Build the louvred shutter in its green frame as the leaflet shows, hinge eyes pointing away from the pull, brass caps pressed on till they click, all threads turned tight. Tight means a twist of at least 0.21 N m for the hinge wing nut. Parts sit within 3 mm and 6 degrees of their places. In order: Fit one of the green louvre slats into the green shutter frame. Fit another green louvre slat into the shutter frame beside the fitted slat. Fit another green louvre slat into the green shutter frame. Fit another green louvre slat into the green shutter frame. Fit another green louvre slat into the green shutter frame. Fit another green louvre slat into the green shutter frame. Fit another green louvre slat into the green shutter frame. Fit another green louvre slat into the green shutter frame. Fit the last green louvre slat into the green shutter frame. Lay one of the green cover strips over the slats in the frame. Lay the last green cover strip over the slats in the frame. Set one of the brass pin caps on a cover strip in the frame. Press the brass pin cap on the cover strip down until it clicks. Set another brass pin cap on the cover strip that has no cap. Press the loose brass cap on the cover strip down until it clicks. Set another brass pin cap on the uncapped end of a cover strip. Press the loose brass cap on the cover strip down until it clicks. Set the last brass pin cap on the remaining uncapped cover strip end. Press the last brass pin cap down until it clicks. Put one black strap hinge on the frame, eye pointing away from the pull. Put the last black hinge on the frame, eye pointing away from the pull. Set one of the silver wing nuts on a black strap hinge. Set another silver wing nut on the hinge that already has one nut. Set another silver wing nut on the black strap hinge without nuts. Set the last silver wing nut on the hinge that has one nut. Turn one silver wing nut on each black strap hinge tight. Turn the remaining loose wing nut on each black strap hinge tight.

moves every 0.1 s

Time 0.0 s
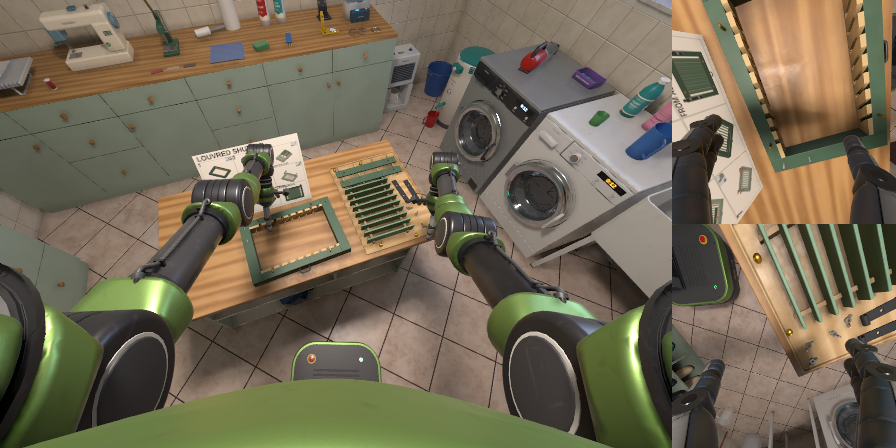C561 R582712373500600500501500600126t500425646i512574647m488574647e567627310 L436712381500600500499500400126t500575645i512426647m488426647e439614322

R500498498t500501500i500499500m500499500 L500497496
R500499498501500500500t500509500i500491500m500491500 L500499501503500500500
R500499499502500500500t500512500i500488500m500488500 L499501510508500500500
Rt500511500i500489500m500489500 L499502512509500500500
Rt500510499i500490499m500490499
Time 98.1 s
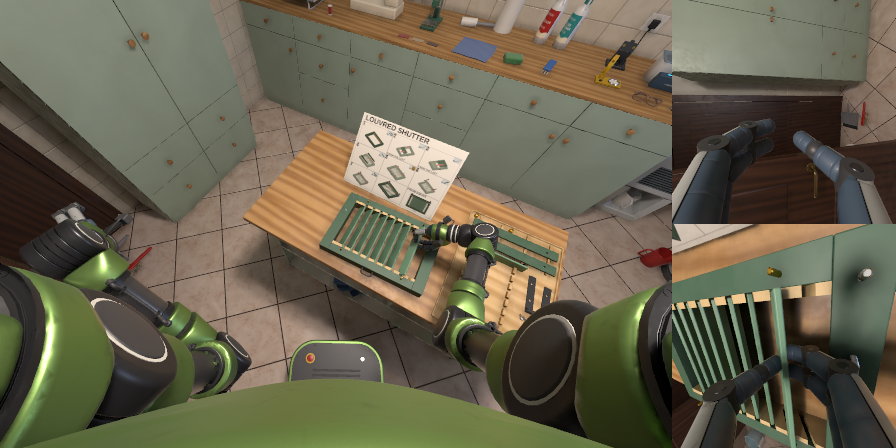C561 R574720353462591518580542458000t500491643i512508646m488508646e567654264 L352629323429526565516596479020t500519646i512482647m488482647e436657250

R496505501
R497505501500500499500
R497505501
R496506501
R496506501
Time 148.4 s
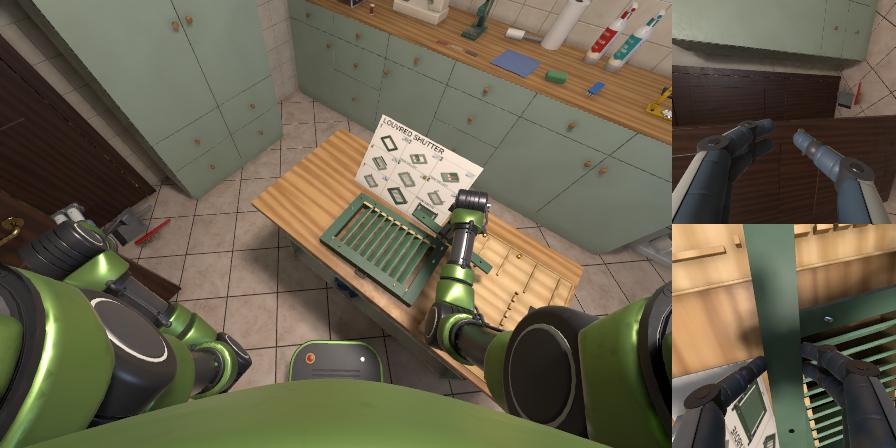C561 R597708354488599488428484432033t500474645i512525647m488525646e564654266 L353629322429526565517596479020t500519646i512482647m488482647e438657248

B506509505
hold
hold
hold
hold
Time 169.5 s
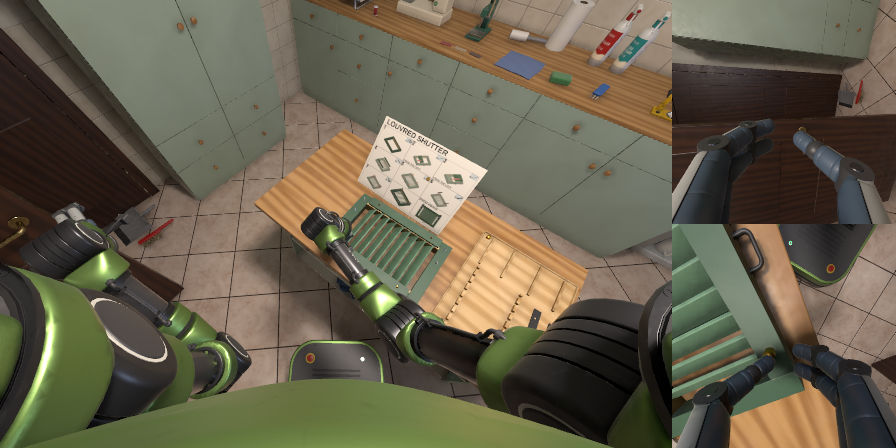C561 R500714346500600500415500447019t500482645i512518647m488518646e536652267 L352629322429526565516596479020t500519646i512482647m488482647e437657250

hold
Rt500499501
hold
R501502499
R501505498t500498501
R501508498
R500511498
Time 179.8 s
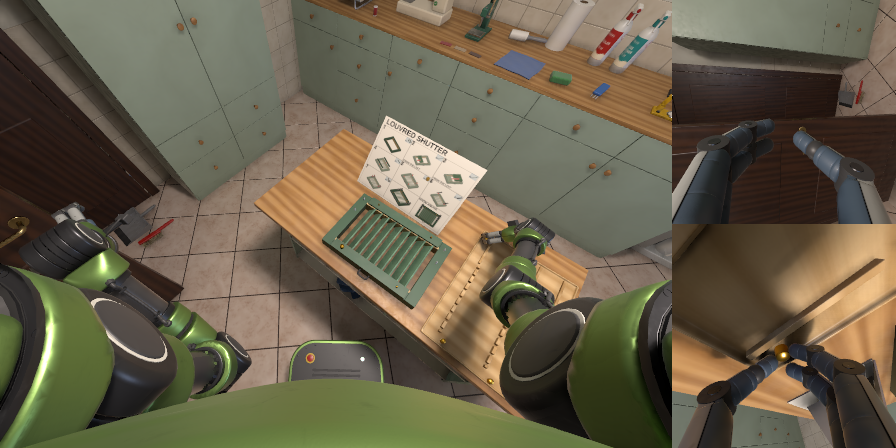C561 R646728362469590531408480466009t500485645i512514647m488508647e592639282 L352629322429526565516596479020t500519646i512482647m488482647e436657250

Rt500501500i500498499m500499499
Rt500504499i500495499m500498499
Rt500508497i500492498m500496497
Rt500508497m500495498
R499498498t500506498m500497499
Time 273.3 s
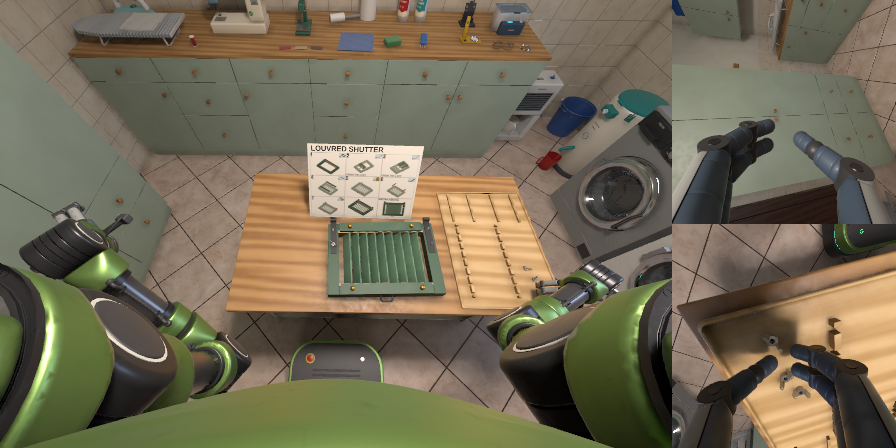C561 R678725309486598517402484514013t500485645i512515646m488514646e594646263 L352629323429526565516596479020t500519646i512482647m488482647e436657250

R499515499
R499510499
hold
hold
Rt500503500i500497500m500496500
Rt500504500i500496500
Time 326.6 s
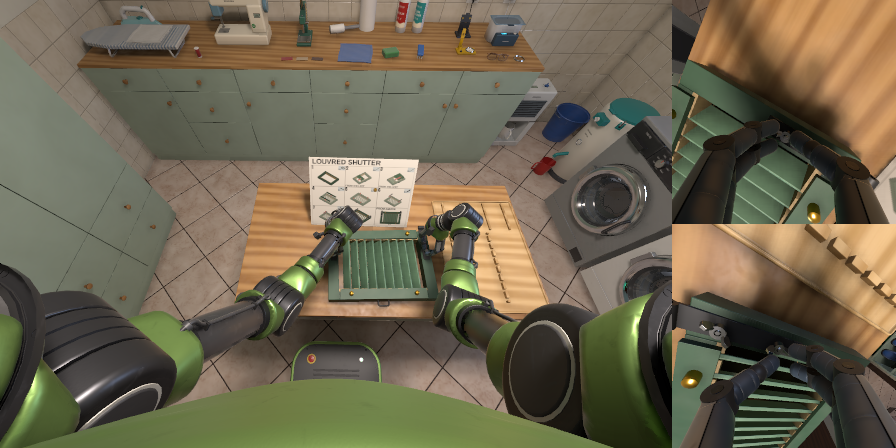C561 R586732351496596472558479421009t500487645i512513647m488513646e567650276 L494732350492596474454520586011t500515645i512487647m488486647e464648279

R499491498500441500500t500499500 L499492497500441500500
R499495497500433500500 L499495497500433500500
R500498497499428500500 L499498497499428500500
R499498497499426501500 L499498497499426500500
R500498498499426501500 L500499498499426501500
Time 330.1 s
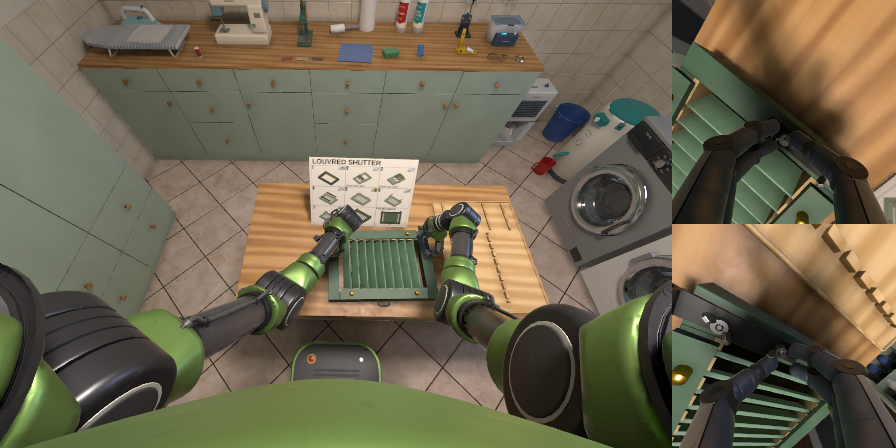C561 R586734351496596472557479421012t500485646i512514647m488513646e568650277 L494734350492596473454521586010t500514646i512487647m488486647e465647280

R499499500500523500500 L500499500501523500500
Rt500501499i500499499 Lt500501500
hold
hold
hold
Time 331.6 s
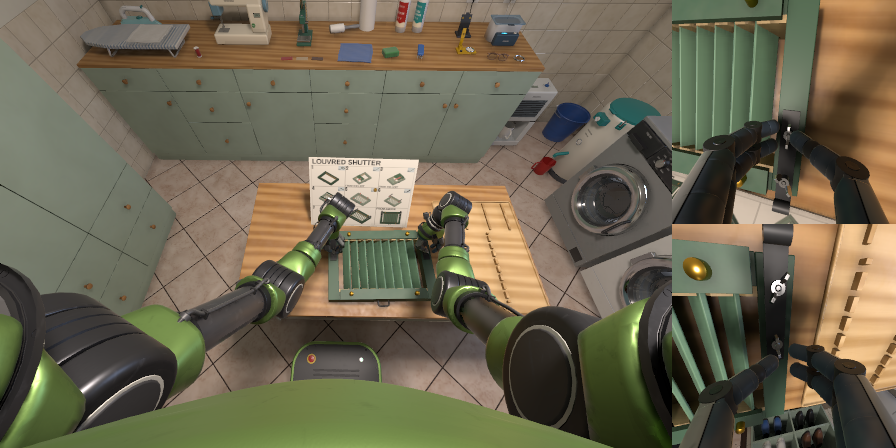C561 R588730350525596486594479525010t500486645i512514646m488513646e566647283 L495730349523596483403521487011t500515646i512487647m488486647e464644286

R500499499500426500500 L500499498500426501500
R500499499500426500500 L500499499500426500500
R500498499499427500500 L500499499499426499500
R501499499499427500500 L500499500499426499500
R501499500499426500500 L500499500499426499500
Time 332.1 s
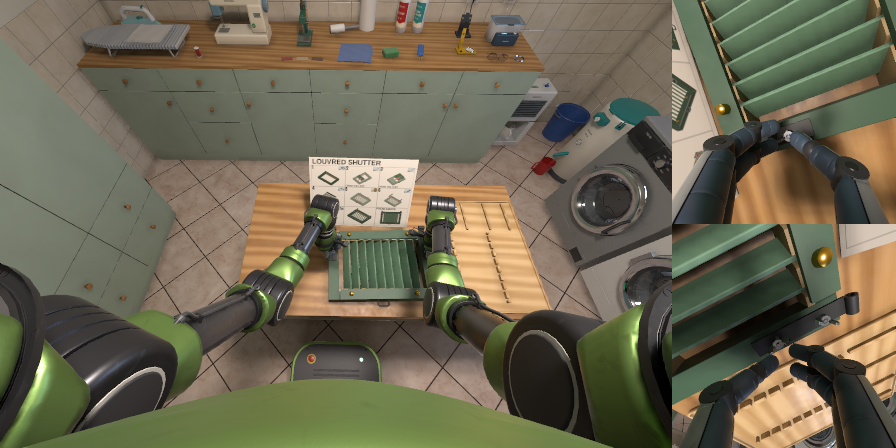C561 R589730351523596516519479596010t500486645i512514646m488513646e561650277 L496730350525596513469520407011t500515646i512487647m488486647e458648281

R501500500500428500500 L501499500499428500500
R500501500500439499500 L500501500499439500500
R499503499500454499500 L500503499499452499500
R499508500500472499500 L500509499500471499500
R499513500500489499500 L499513499500489500500
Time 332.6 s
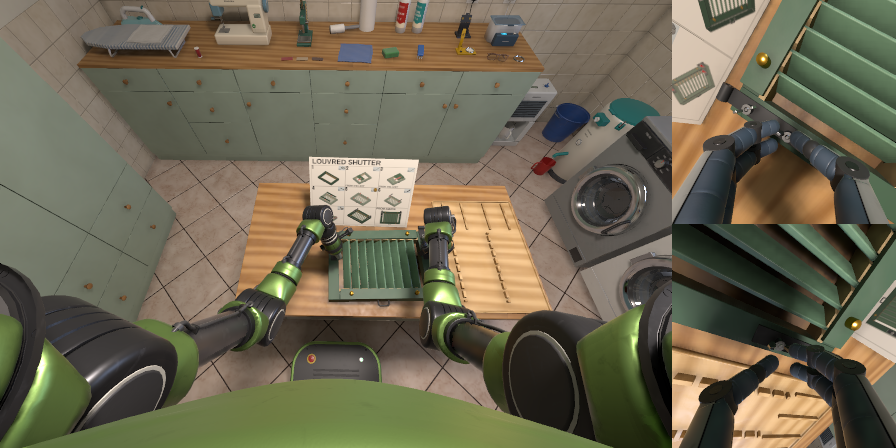C561 R589731352504596528442479578010t500486645i512514646m488513646e559654268 L496731351507596526549519415011t500515646i512487647m488486647e454652273

R499511499500510500500 L499511499501510500500
R499506499500528500500 L499506499501527500500
R498501498500548500500 L498502498500544500500
R498499497500562500500 L498500498500556500500
R498499497500570500500 L498499498500563500500
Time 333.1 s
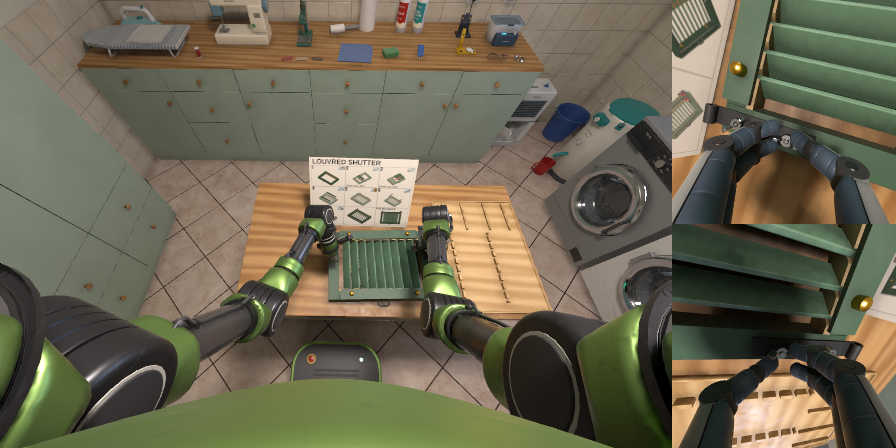C561 R588734352516596524482479596011t500485645i512513646m488513646e560652274 L496734351517596522510520403011t500515646i512487647m488487647e456650278

R498499497499573500500 L498499498500565500500t500499500
R497499498499574500500 L497499498499565500500
R497498498499575501500 L497499498499565501500
R498498499500575501500i500500501 L497499499500566501500
R498498499500575500500 L497499499500566500500
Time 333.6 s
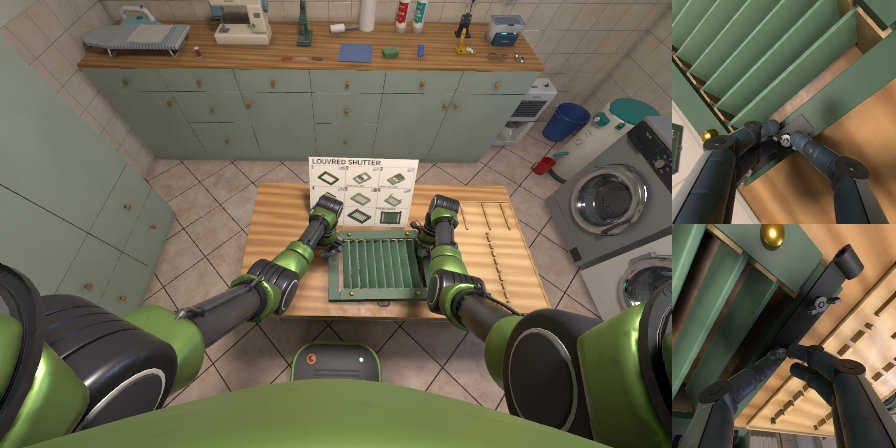C561 R588734351528596496578479559011t500485646i512513646m488513646e565646285 L495734349528596497425520437011t500515646i512487647m488487647e462644288

R497499499500574500500 L497499500500566500500t500498499
R497499500500574500500 L497499500500566500500
R498499500500575501500i500501500 L497499501501566501500
R499499501501575500500 L498499501501565500500
R499499501501575500500 L499499501501565500500
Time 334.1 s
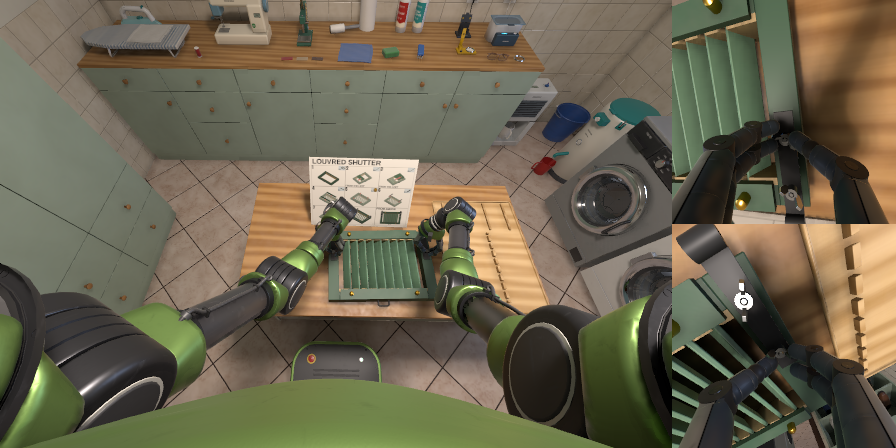C561 R587734351512596473591479465011t500485646i512513647m488513646e568647282 L494734349515596476404520519010t500514645i512487647m488487647e466643287

R499499501501570500500 L499499501501565500500
R499499501501549501500 L499499501501566500500
R499499500501525500500 L499499501501562500500t500501500
L499499501501543500500
Rt500502499 L500499500501522500500
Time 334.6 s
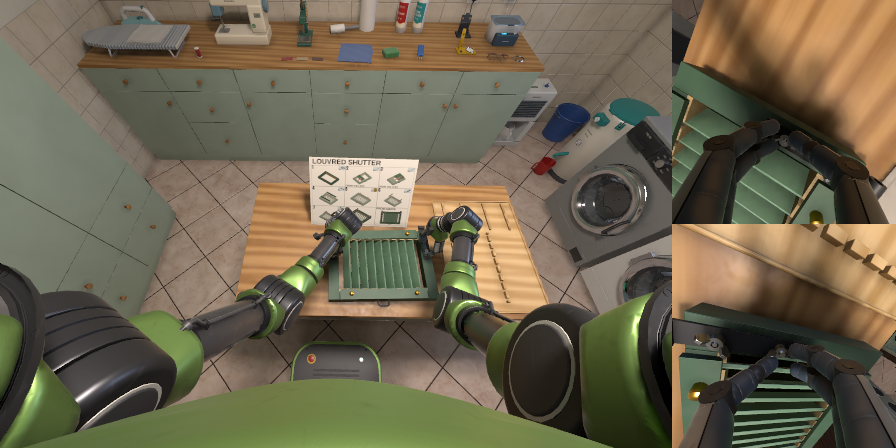C561 R586734352490596474541480411011t500485646i512514647m488513646e567651275 L493734350488596475466520592010t500514645i512487647m488486647e464648278

R499499499500500500500i500499499
L499499499500502500500
hold
Ri500499500
R500498499500499500500t500501500 L500499499500498500500
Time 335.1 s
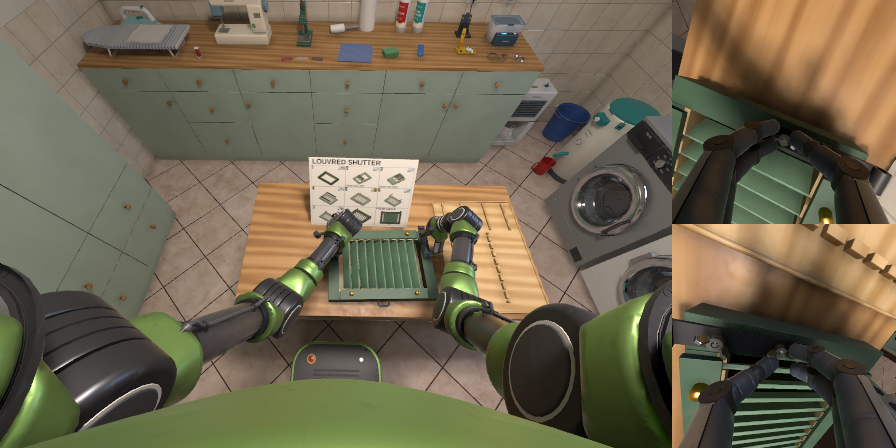C561 R586734351490596473541480411011t500485645i512514646m488513646e567651274 L493734350487596476472520594011t500515645i512487647m488486647e463649277

R499495499500492500500 L500496499500491500500
R499491499500481500500 L499491498500481500500
R499488498500466500500 L499488498500466500500t500499500
R499487498500453500500t500501500 L499488497500453500500
R499490497500441500500t500499500 L499491497500441500500
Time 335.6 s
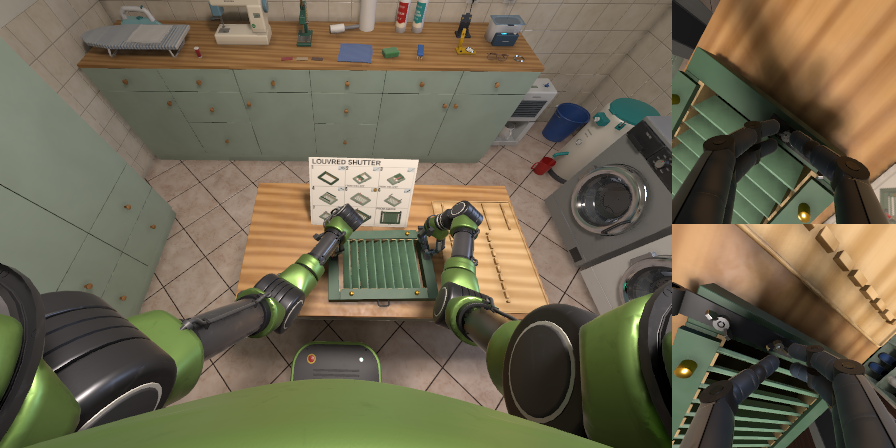C561 R586731351500596472569479430010t500486645i512513647m488513646e567649277 L494731350496596473441520578010t500514645i512487647m488486647e464647280

R499494497500433500500t500499500 L499495497500433500500
R500497497500428500500 L499498497500428500500
R500499497500426500500 L499499498500426500500t500501500
R501499498500426500500 L499499497499426500500
R500499498499426500500 L500498498499426500500
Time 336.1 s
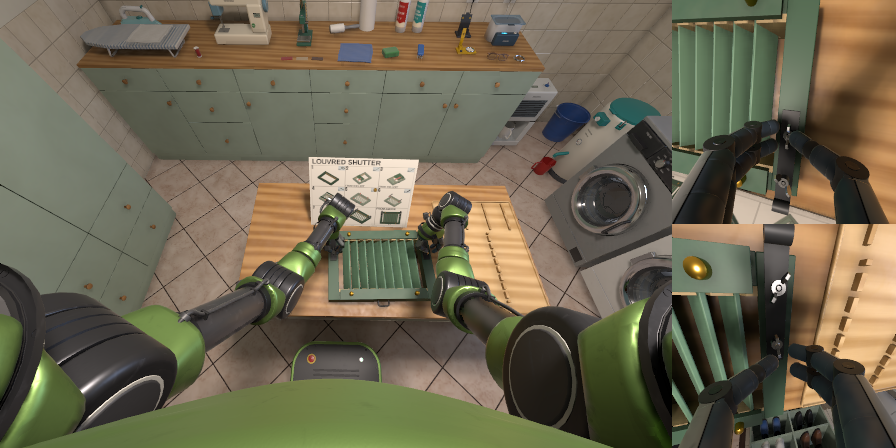C561 R587730350524596484596479516010t500485645i512513647m488513646e566647282 L495730349521596482402521498010t500514645i512487647m488486647e463644286

R500498499499426500500 L501499498499426500500
R501498499499427500500 L501499499499426500500
R501499500499427500500 L501499499499427500500
R501500499499426500500 L500499500499427500500
R500499500499426500500 L500499500499426500500
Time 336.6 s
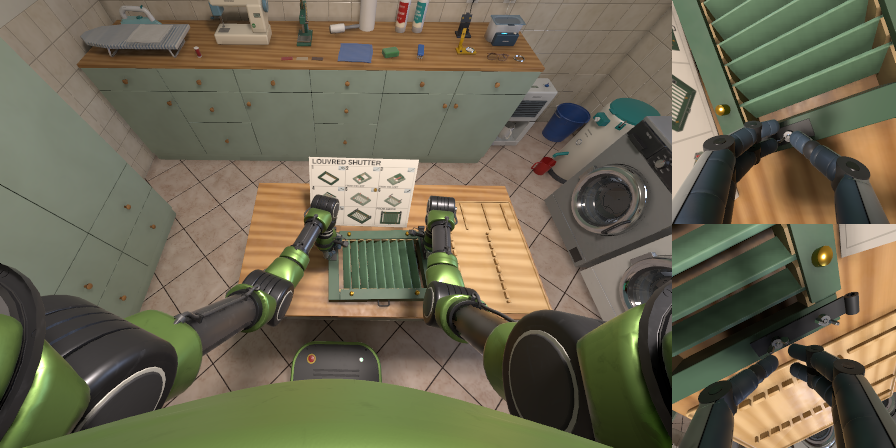C561 R589730351524596517518479596010t500485645i512513647m488513646e561650277 L496730350525596513469521407011t500515645i512487647m488486647e458648281

R500499500499428500500 L500500500499428500500
R500500500499440499500 L500501499499439499500
R500503499500454499500 L500503499500453499500
R499509499500473499500 L500508499500472499500
R499513499500490500500 L499513499500489500500
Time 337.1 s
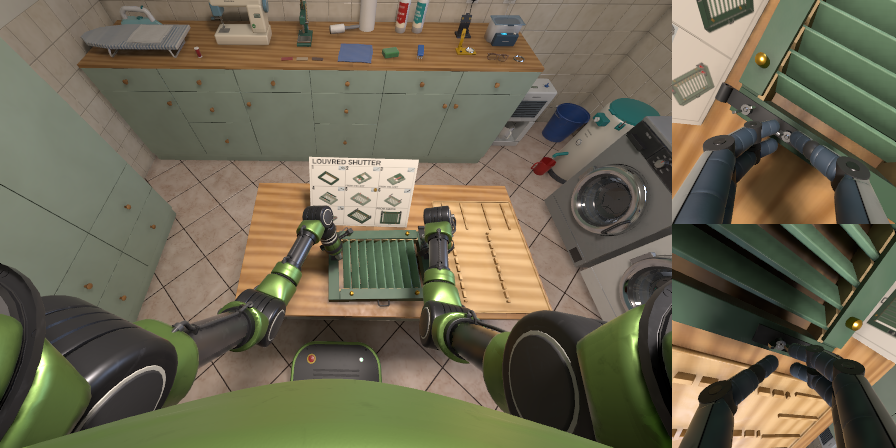C561 R589731352505596528444479580010t500485645i512513647m488513646e559654268 L496731351508596526545520413011t500515645i512487647m488486647e454652273

R499511499500510500500 L499511500500510500500
R499505499500528500500 L498506499500527500500
R498501499501547500500 L498501499500544500500
R498499498500562500500 L498500497500556500500
R498499497500570500500i500501500 L498499497500563500500
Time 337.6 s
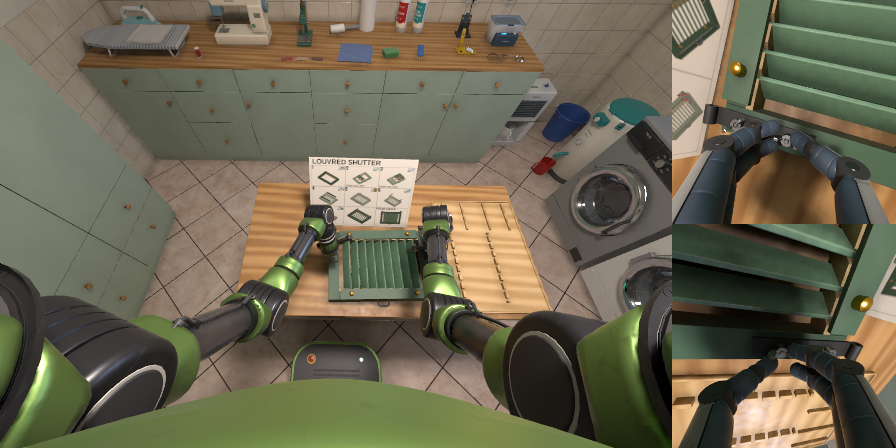C561 R589734352513596526472479594011t500485645i512513646m488513646e560652274 L496734351516596523518520404011t500515645i512487647m488486647e456650279

R498499497499574500500 L498500497500565500500t500499500
R497499498499575500500t500501500 L497499498500565500500
R497499498500575501500 L497499498500565501500
R497499499500575501500i500502501 L497499499500565501500
R497499499500575501500 L497499499500566501500
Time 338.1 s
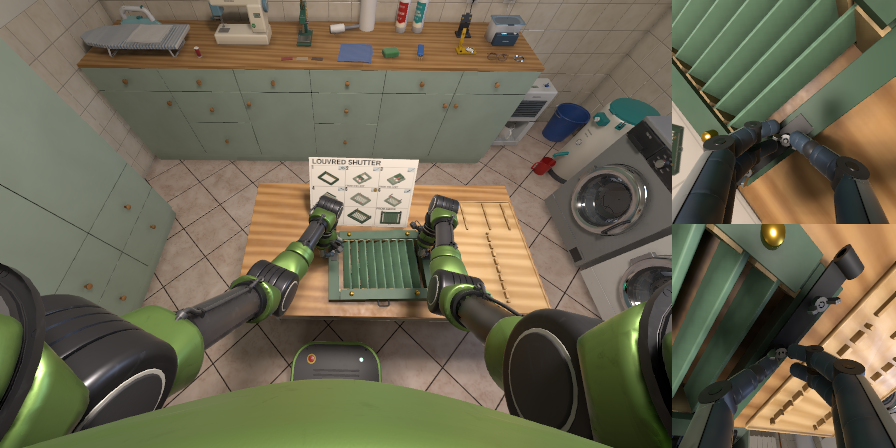C561 R588734351529596496578479559011t500485646i512513646m488513646e564647284 L495735349528596498424520438011t500515645i512487647m488486647e462644288

R498499500500575501500 L497499500500566500500
R498499500501575501500t500501500 L497499500500565500500
R498499501501575501500 L498499501500565501500
R498499501501575500500 L498499501501565501500
R499499501501575500500 L498499501501565500500
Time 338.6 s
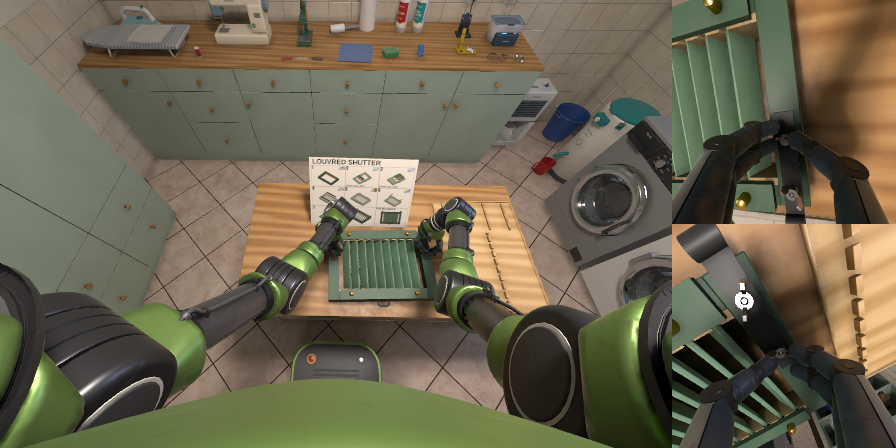C561 R587734351509596472587479455011t500485646i512514647m488513646e568647282 L494734349513596475406520529010t500514645i512487647m488486647e466643287

R499499501501571500500 L498499501500565500500
R499499501501550501500 L499500501500565500500
Rt500502499 L500500501501562500500
L500500501501544500500
hold
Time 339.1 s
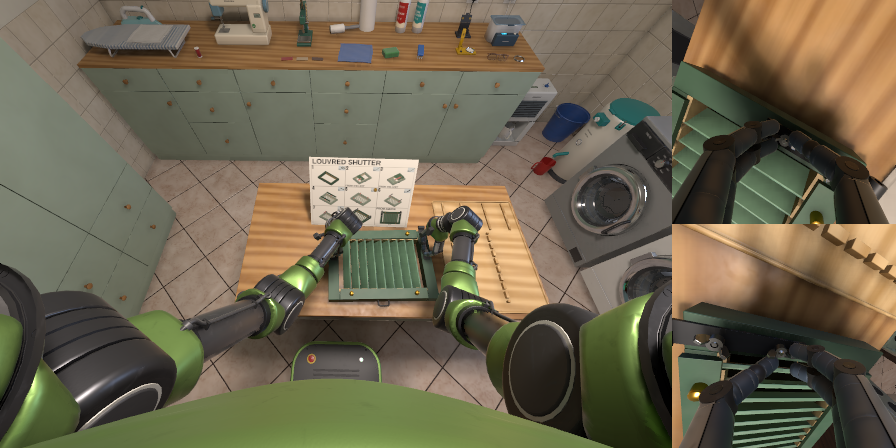C561 R586734352490596473541480411011t500485646i512514647m488513646e567650275 L494735350490596474461520590010t500514645i512487647m488486647e464648279

R500499499500500499500 L499499500t500500501
hold
Ri500499500
hold
R499498499500499500500 L499499498500499500500t500501500
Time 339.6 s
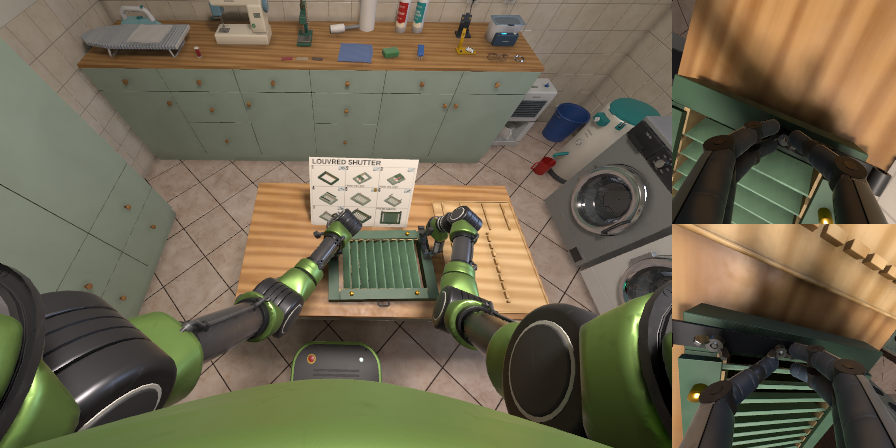C561 R586734351490596473541479411011t500486645i512514647m488513646e567651274 L493734350487596476471520594010t500514646i512487647m488486647e464649277

R499494499500492500500 L499495498500491500500
R499490499500481500500 L499491498500481500500t500501499
R499487498500466500500 L499488498500466500500
R499487498500453500500 L499488497500453500500
R499491497500441500500t500499500 L499491497500441500500
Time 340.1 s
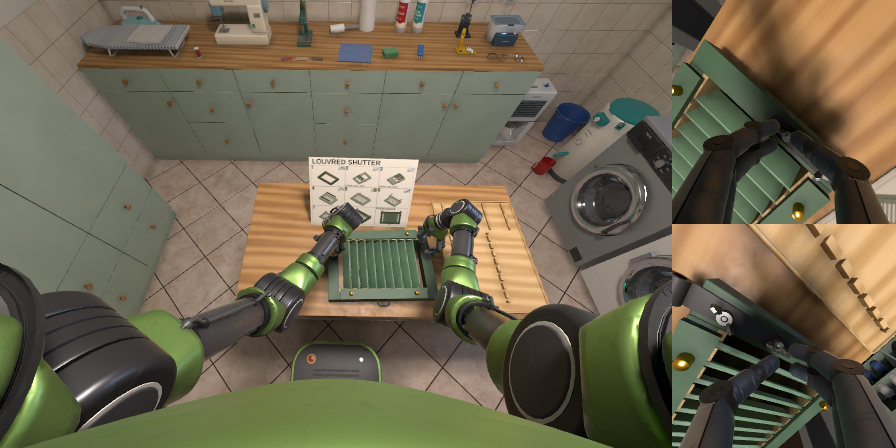C561 R586730351503596472575479437010t500487645i512514647m488513646e567649277 L494731350499596473434520573011t500515645i512487647m488486647e464647280

R499495497500433500500 L499495497500433500500
R500498497500428500500 L499498497500428500500
R500498498500426501500 L500499498499426500500
R501498498499426501500 L500499498499426500500t500499500
R500498498499426500500 L500499498499426501500
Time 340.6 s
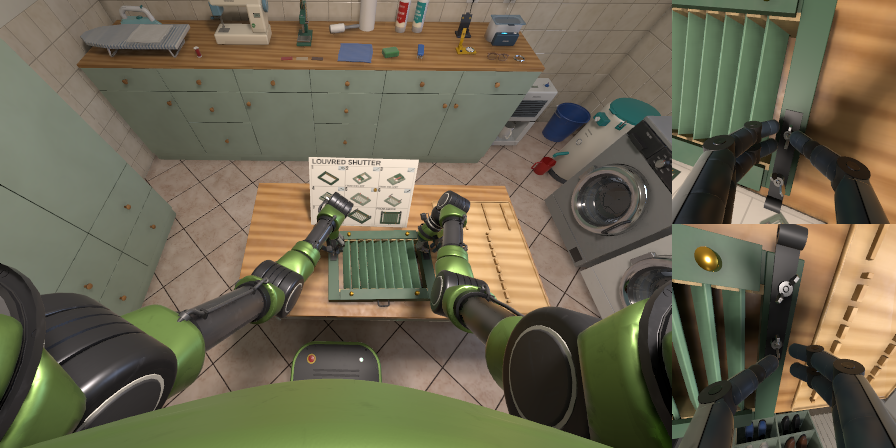C561 R588730350527596489591479537011t500485645i512514647m488513646e566647283 L495730349524596486405521476011t500515645i512487647m488486647e464644286

R500499498499426500500 L500499498499426501500
R500499499500426500500 L501499498499426500500
R501499500500427500500 L501499499500427500500
R501499499499427500500 L500499499500426500500
R501499500499426500500 L500499500500426500500
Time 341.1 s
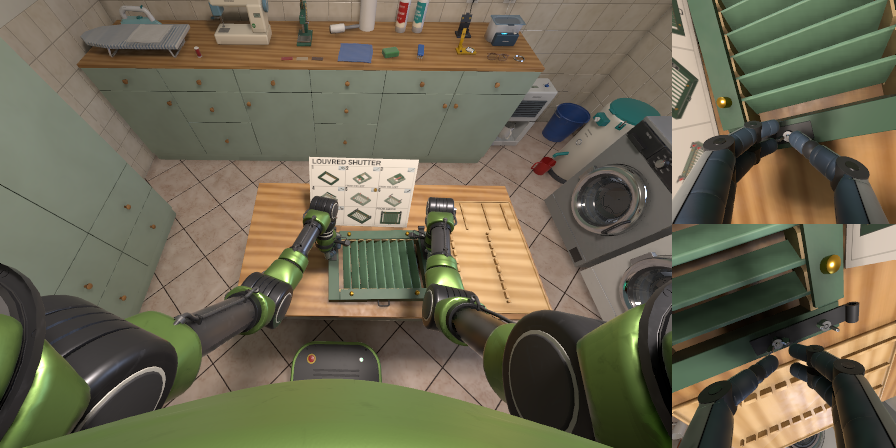C561 R589730351521596519508479597011t500485645i512514647m488513646e561650277 L496730350523596516480521404010t500514645i512487647m488486647e458648281

R500499500499428499500 L500499500499428499500
R500501500499439499500 L500501500499439499500
R499503500500454499500 L500503500499453499500
R499509500500473500500 L500509500500472499500
R499513499500490500500 L499513499500489500500
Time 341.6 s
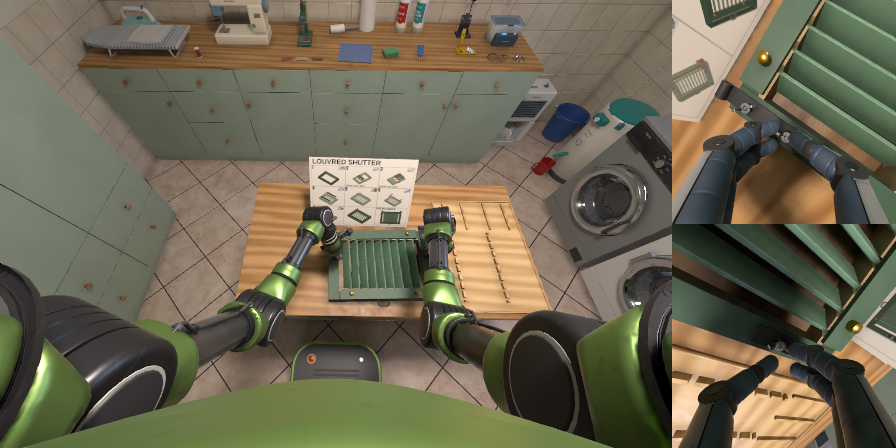C561 R589732352503596528440479577011t500485645i512514647m488513646e559654268 L496732351507596527550520416010t500514645i512487647m488486647e454652273

R499511499500510500500 L499511499500510500500
R499505499500528500500 L499506499500527500500
R498501498500548500500 L498501498500544500500
R498499497500562500500 L498500497500556500500
R498499497500570500500 L498499497500563500500
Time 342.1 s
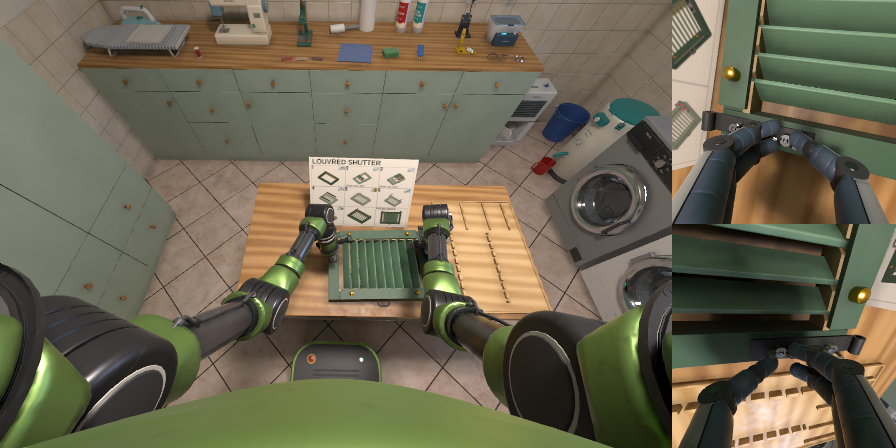C561 R588734352518596522492479597011t500485645i512514647m488513646e560652274 L496735350519596520500520402011t500514645i512487647m488486647e456650278

R498499497499573500500 L497499498500565500500
R498499498499574500500i500500499 L497499498500565500500
R497499498499575500500 L497499498500565500500
R497499499500575500500 L497499499500566501500
R497499499500575500500 L497499499500566501500
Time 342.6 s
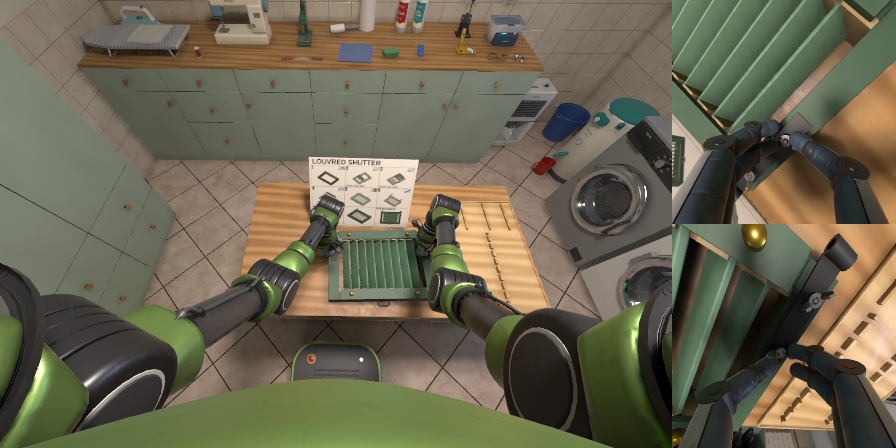C561 R588734351528596493584479550011t500485645i512513646m488513646e565646285 L495735349528596495419520446011t500514645i512487647m488486647e462644288

R497499499500575501500t500501500 L497499500500566501500
R497498500500575501500t500501501 L497499500500565501500
R498499500500574501500i500500501 L497499501500565500500t500501500
R498499501500574500500 L498499501500565500500
R499499501500574500500 L498499501500565500500
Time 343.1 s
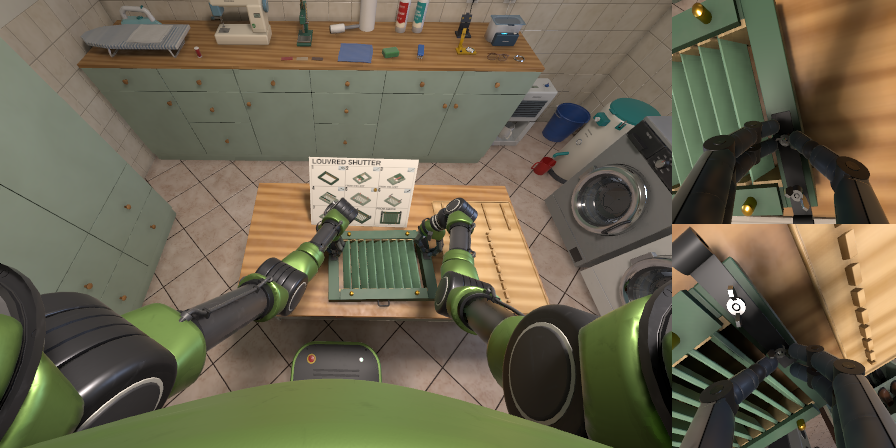C561 R587734351506596471581479446011t500485646i512514647m488513646e568647282 L494735349511596474410521538011t500515645i512487647m488486647e466643288

R499499501501570500500 L499499501501565500500
R499499501501550500500t500501499 L499500501501566500500t500500501
L500500501501562500500
L499500501501543500500
Rt500501499 L499500500501522500500
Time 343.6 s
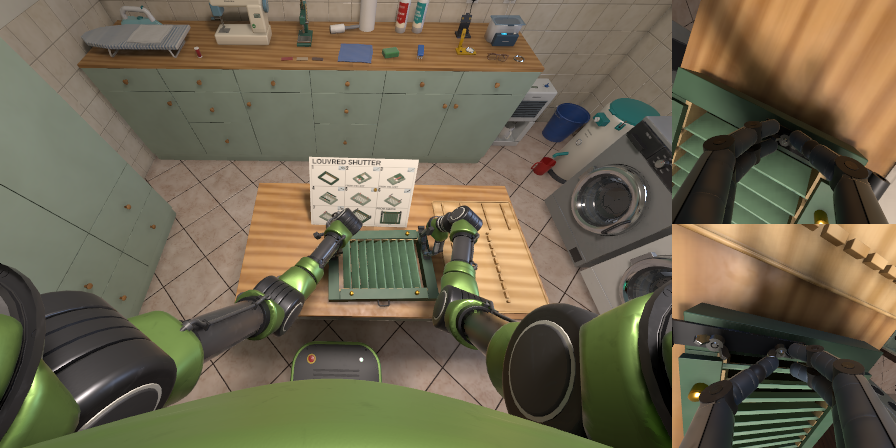C561 R586734352490596473541480411011t500485646i512514647m488513646e567650275 L493735351488596475469520593011t500514646i512487647m488486647e464648279

Ri500500499
hold
hold
R500495499500491500500 L499495498500491500500
R499491498500481500500i500499500 L499491498500481500500t500501499
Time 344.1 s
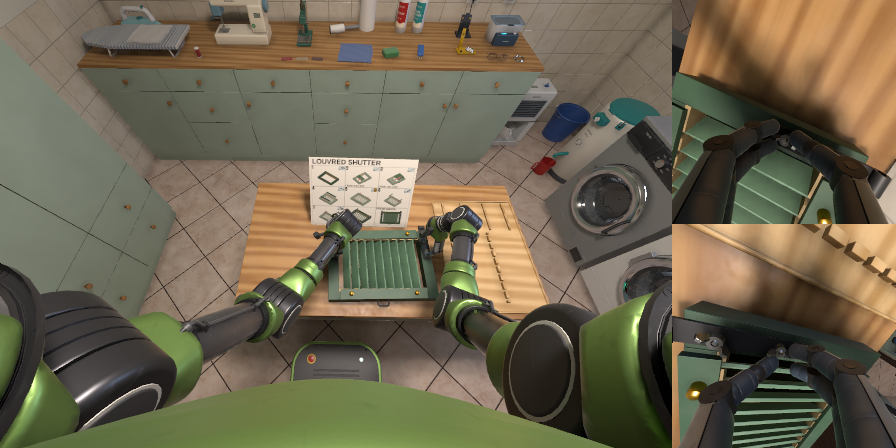C561 R586734351491596473546479414011t500486645i512514646m488513646e567650275 L493734350488596475467520592011t500515646i512487647m488486647e463649277

R499487498500466500500 L499487498500466500500t500500499
R499487497500453500500t500501500 L499487498500453500500
R499490497500440500500t500500501 L499491497500440500500
R499495497500432500500t500499500 L499495497500432500500
R500497498500428500500t500499500 L499498497499428500500
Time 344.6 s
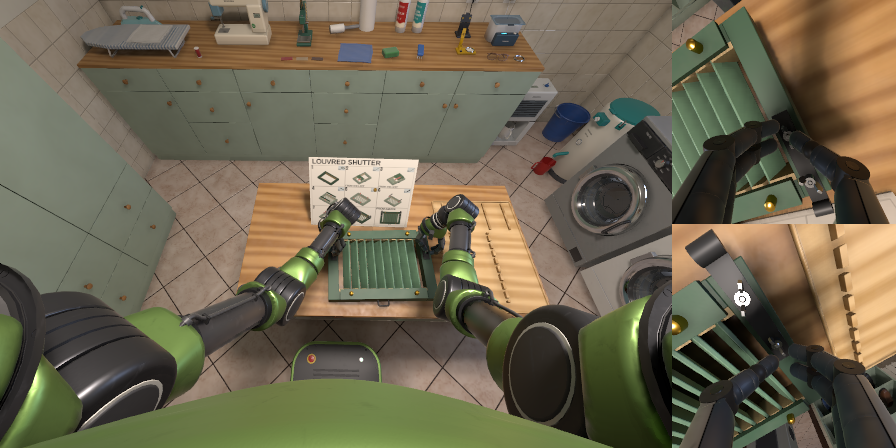C561 R587730351512596474590479463010t500486646i512513646m488513646e567648281 L494730349507596474416520550011t500515645i512487647m488486647e465646283

R500499498500427501500 L500499498499427500500
R501499498500427501500 L500499498499426500500
R500499498499426500500 L501499498500426501500
R500499498499426500500 L500499498499426501500
R500498499499426500500 L500499498499427500500
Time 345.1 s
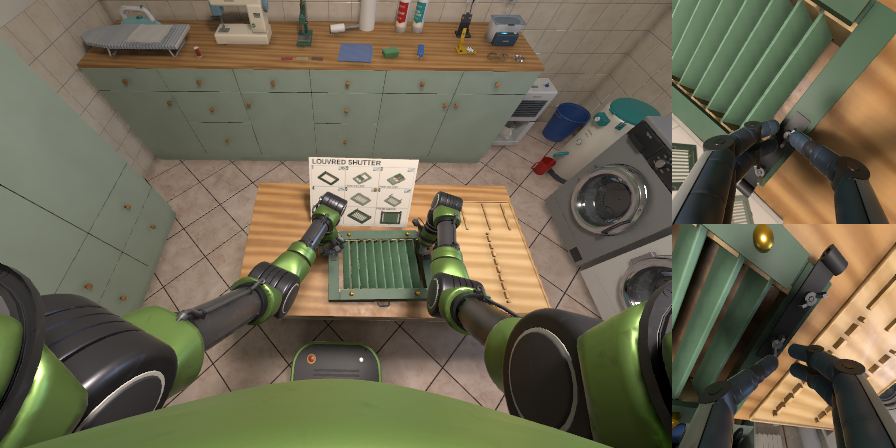C561 R588730350529596499573479565011t500485645i512513646m488513646e564648282 L495730349527596495418520446011t500515645i512487647m488486647e462645286

R501498499500426500500 L500499499499426500500
R501499499500426500500 L500499499500426500500
R500499500500426500500 L501499500500426500500
R500499500499429499500 L501499500500428499500
R500500500499439499500 L500501500499439499500
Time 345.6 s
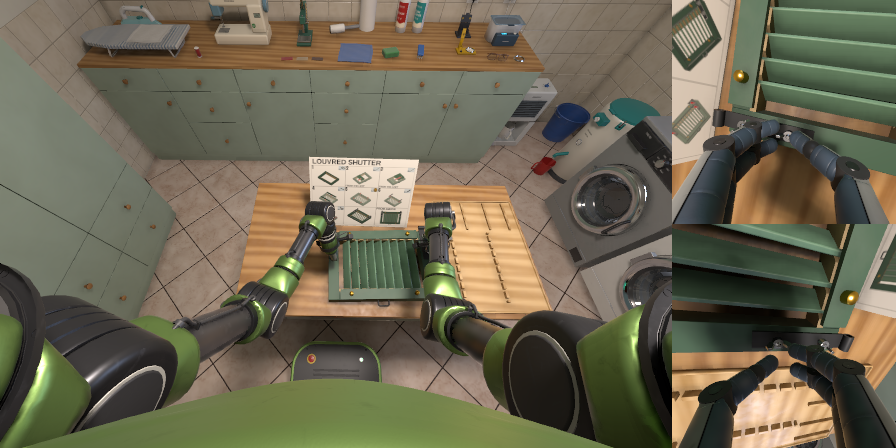C561 R589730352511596526466479592011t500485645i512513646m488513646e559652272 L496730351514596524521521404011t500515645i512487647m488486647e455650277

R500503500499454499500 L499503500499453499500
R500509500500473499500 L499509500500472499500
R499513500500490500500 L499513499500489500500
R499511499500510500500 L499511499500510500500
R499506498500527500500 L499505499500528500500
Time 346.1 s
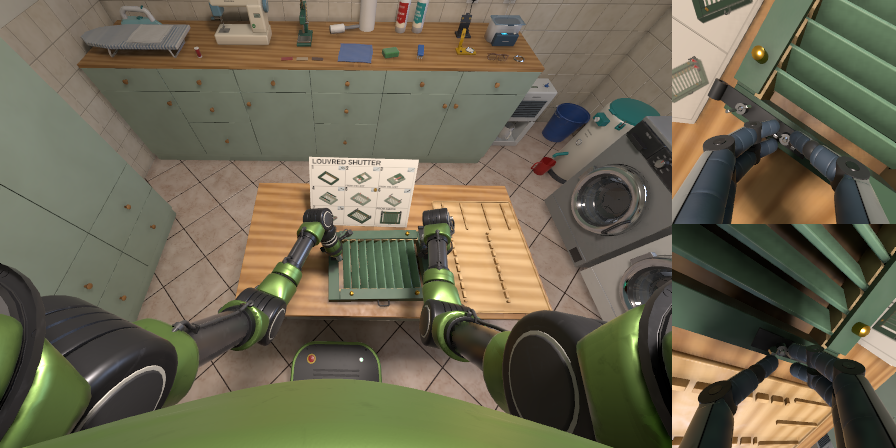C561 R589734352505596528445479581011t500485645i512513646m488513646e559653269 L496734351508596526544520412011t500515645i512487647m488486647e454652273

R498501498500544500500 L499501498500545500500
R498499497500556500500 L498500497500557500500
R498499497500562500500 L498500497500564500500
R498499497500564500500i500501500 L497500498500567500500
R498499498499565500500t500501500 L497499498500568500500
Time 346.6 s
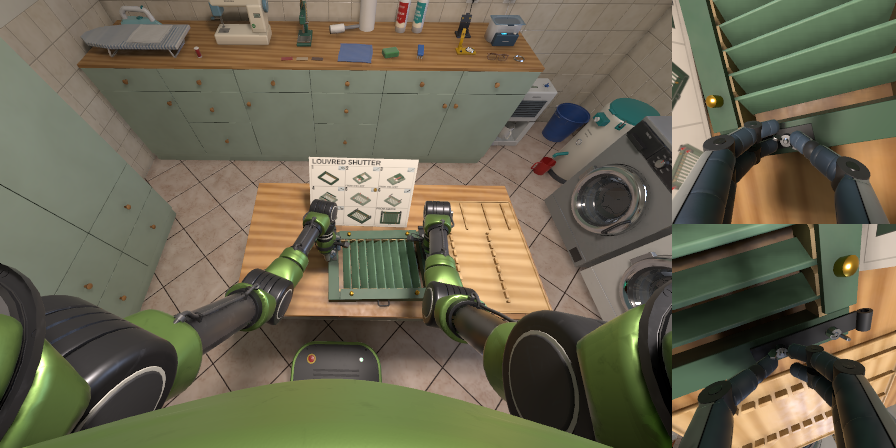C561 R588734351525596515525479595011t500485645i512513646m488513646e561650278 L496735350526596511461521410011t500515645i512487647m488486647e458647283

R498499498499566500500 L497499498500568500500
R498499499500566500500i500501501 L497499499500567501500
R498499499500565500500 L497499499500567501500
R498499499500565500500 L497499500500568501500t500499501
R498499499500565501500 L498499500500568501500
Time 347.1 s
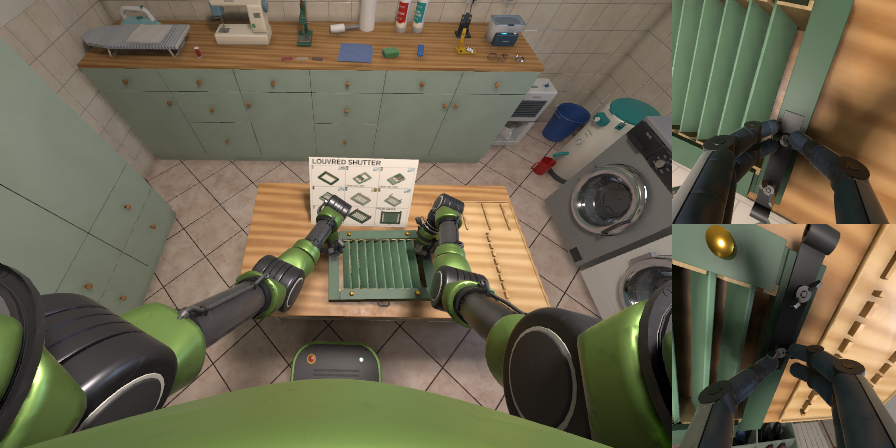C561 R588734351526596487592479532011t500485646i512514647m488513646e566646286 L495735349522596483403520486010t500514646i512487647m488486647e464643289

R498499500500566501500 L498499501500568501500
R498499500500566500500 L498499501500567500500
R498499500500566500500 L498500501500567500500
R498499501501565500500t500502500 L499500501501567500500
R499499501501565500500 L500500501501568500500t500500499
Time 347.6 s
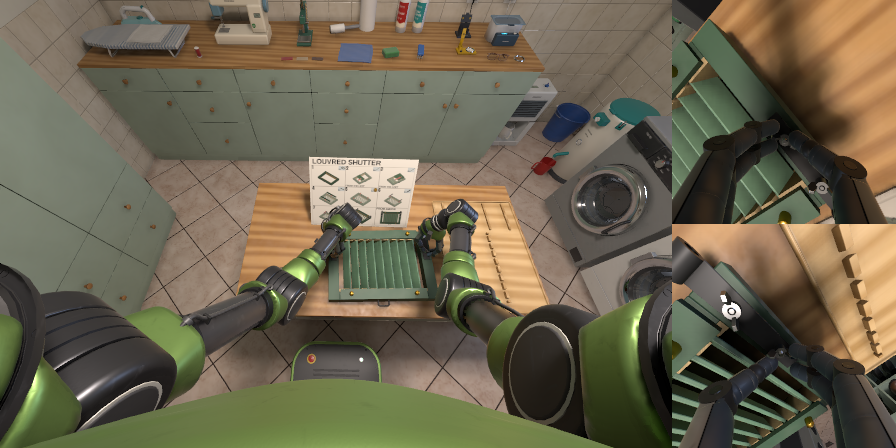C561 R587735351504596471577479440011t500485646i512514647m488513646e568648281 L494735350497596472437520575010t500514646i512487647m488486647e466645283

R499499501501561500500 L500500501501568500500t500501499
R499499500500543500500 L500500501500567500500
R499499500500522500500t500502499 L501499501501563500500
L500499501501544500500
Ri500499499 L500499501501523499500
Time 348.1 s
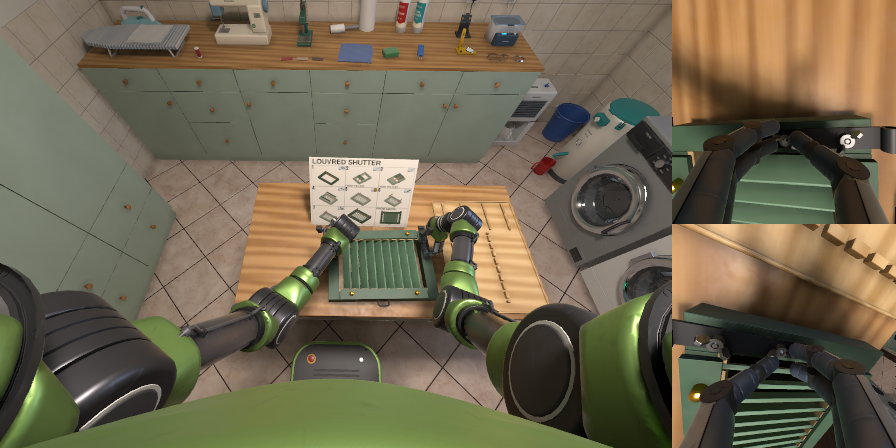C561 R586734352490596473541479411011t500486646i512514647m488513646e567650275 L494735351477596483514520597011t500515645i512487647m488486647e461651273

Ri500499499
Rt500501499
L499499499500500500500
R500498499500499500500 L499499498500499500500
R500495498500492500500 L499496498500491500500
R500491498500481500500 L499492497500481500500
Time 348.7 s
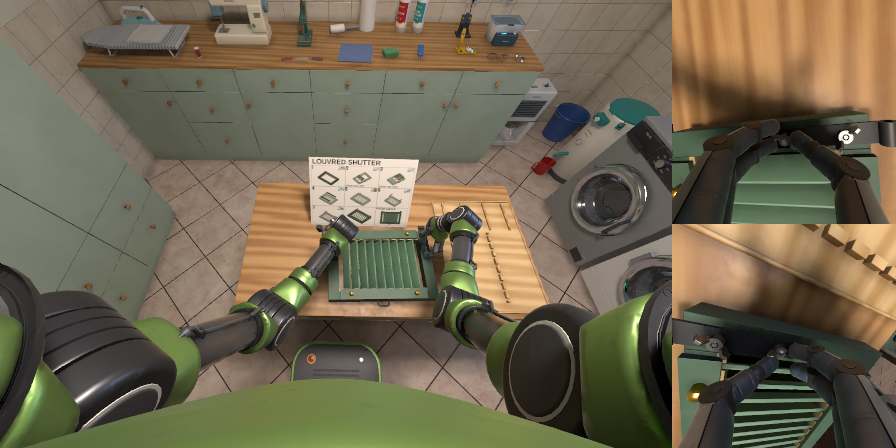C561 R586734351490596473542479412011t500485645i512514646m488513646e567650275 L494735351477596485520520596011t500515645i512487647m488486647e460651272

R500488498501466500500 L498488498500466500500
R499487497501453500500 L498487497500453500500t500500501
R499491497500441500500t500500501 L498491498500441500500
R499495497500433500500 L498495497500433500500
R500497498500428500500t500499500 L499498498500428501500t500499500
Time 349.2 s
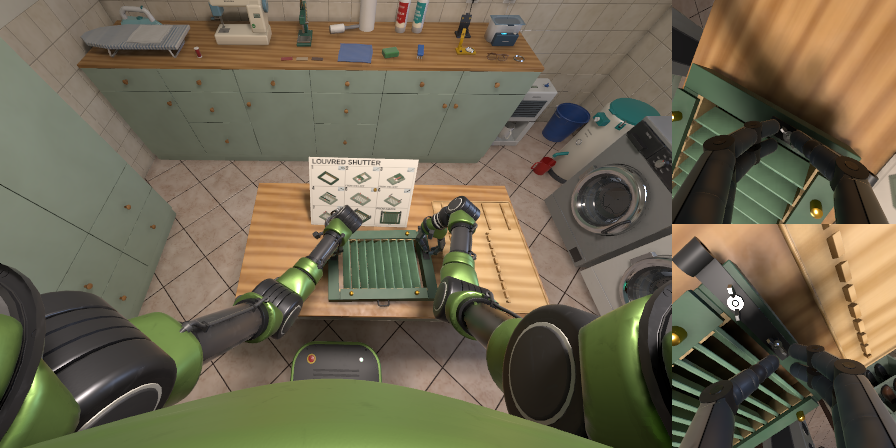C561 R587730351511596474590479462010t500486646i512514646m488513646e567648281 L493731350494596473451520585011t500515646i512487647m488486647e463648278

R499498498499426500500t500499500 L499499498500426501500
R500498498499426500500 L499499498500426501500
R500499498499426500500 L499499497500426500500
R501499498499426501500 L500499497499426500500
R501499498499427501500 L501498498499426500500
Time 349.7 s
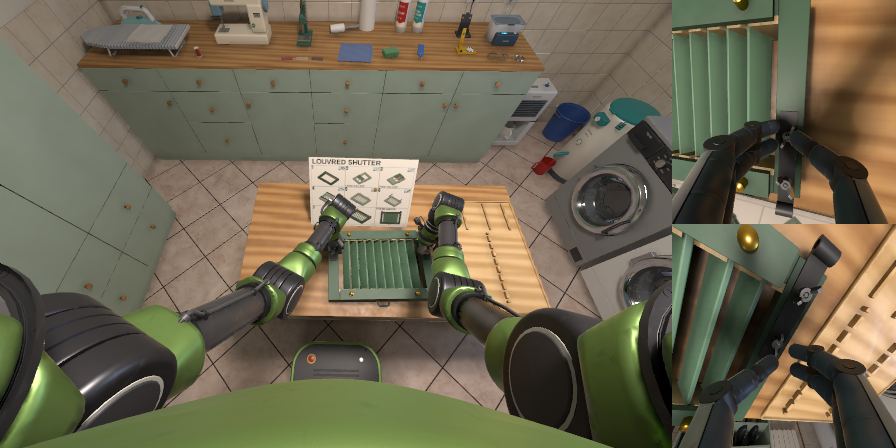C561 R588730350529596499573479565011t500485645i512514646m488513646e564648282 L495731349521596482402520493011t500514646i512487647m488486647e464644286

R500499499500427500500 L501498498499426500500
R500499500500426500500 L501499498499426500500
R500499501500426500500 L500499499500426500500
R501499500499428499500 L500500499499428500500
R500500499499439499500 L500501500499439500500
